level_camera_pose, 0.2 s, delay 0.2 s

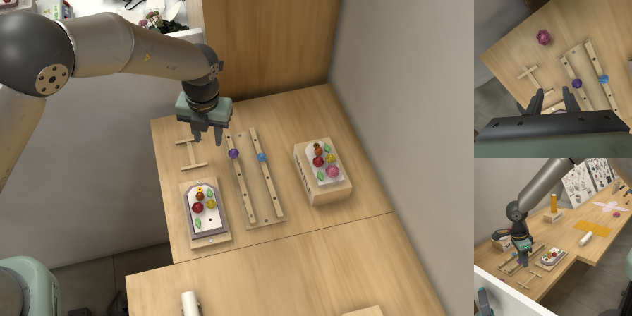R -94 811 625, -1 100 0, 98 0 -22, 38. Camera 1684, -3 82 57, 100 4 0
R477703406499600500598500478038

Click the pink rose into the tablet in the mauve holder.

R479704429500600500600500503038
